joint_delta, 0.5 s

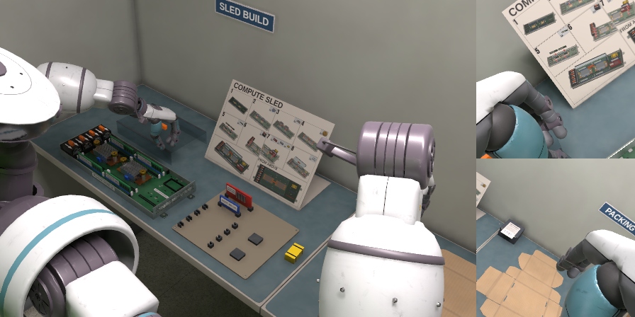R joints 4 81 61 119 90 -103 21, 429 -545 531, 0 0 -100, 100 0 0, 119, tips 21 -14 152, 30 130 154, 6 130 155. L joints 98 69 -99 108 51 -45 52, 711 356 112, 6 -2 -100, -99 10 -6, 16, tips 21 -40 154, 34 -76 155, 9 -76 155. Torso joints 528. Base. Camera -206 -756 1133, 60 52 -60, 67 -75 2

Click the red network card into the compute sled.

R500500499500500501500500t500500500i500500500 L489390515522412397653499t500500500i500500500m500500500 B500500500
